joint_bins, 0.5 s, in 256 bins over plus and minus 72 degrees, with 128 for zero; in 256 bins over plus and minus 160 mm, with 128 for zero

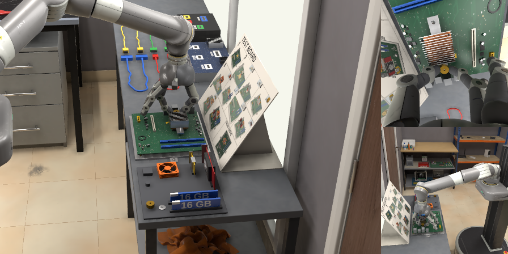R joints -54 68 -61 75 35 83 167, 679 251 57, 0 0 -100, -94 35 0, 19, tips 0 -22 175, 30 103 172, 0 20 178, -30 103 172. Torso joints 738. Camera 272 -1519 1106, 21 83 -52, 97 -23 3

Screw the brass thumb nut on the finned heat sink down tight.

133 121 141 128 118 120 79 26 128 131 127 128 143 117 128 122 126 128 143 117 128
